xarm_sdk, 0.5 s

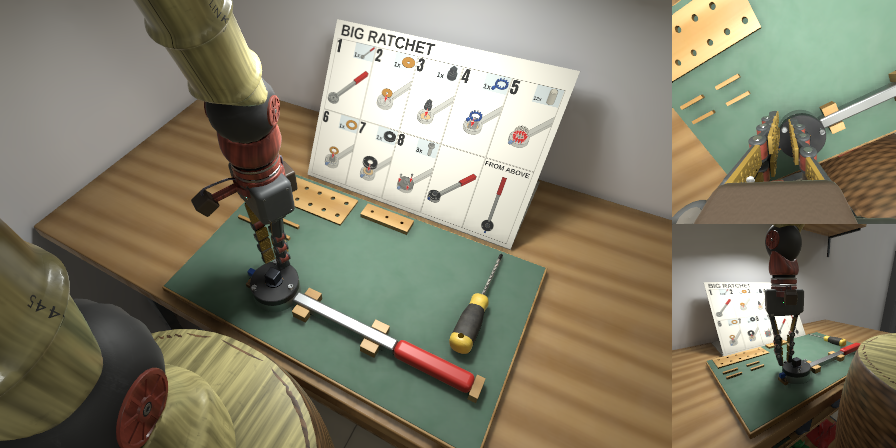R 360 86 67, -1 0 -100, -45 -89 0, 14. Camera 18 -244 654, 56 35 -75, 47 -88 -6
arm.set_servo_cartesian([360.4, 86.2, 66.9, 179.8, 0.3, -27.1])
arm.set_gripper_position(93)

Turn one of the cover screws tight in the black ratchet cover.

arm.set_servo_cartesian([358.6, 94.1, 66.8, 180.2, 0.3, 39.4])
